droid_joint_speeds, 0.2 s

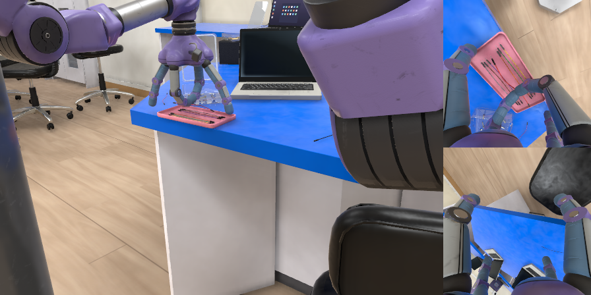R joints 20 16 105 153 114 45, 679 -365 961, 52 -9 -85, -13 98 -18, 195, tips 0 -110 179, 109 0 179, 0 109 179, -109 0 179. L joints 32 3 69 47 -126 54, 663 292 796, 0 0 -100, -98 -19 0, 0, tips 0 7 163, 115 0 177, 0 -8 162, -116 0 177. Camera -104 -419 1078, 73 58 -36, 61 -79 -4

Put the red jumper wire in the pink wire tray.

[0.00, 0.00, 0.00, 0.00, 0.00, 0.00, 0.00, 0.000, 0.000, 0.000, 0.000, 0.000, 0.000, 0.000, 0.000, 0.000, 0.000, 0.000, 0.000, -0.01, 0.00, -0.13, -0.10, 0.20, -0.15, 1.00, 0.000, 0.000, 0.000, 0.000, 0.000, 0.000, 0.000, 0.000, 0.000, 0.000, 0.000, 0.000]
